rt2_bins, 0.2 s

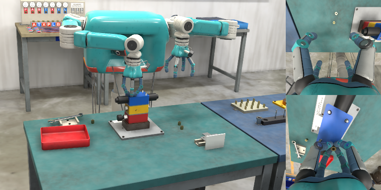R 510 -51 178, 0 -1 -100, 98 -20 0, 8, tips 0 -10 123, 11 0 122, 0 11 123, -11 0 123. L 421 183 244, -1 1 -100, 82 -57 -1, 103, tips 0 59 123, 58 0 123, 0 -58 123, -58 0 123. Base. Camera 1971 -357 707, -92 22 -34, 22 97 5

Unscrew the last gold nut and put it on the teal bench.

0 129 128 129 129 127 219 255 128 128 128 128 128 128 128 128 128 128 128 128 128 128 128 128 128 128 46 128 128 128 128 128 128 128 128 128 128 128 128 128 128 128
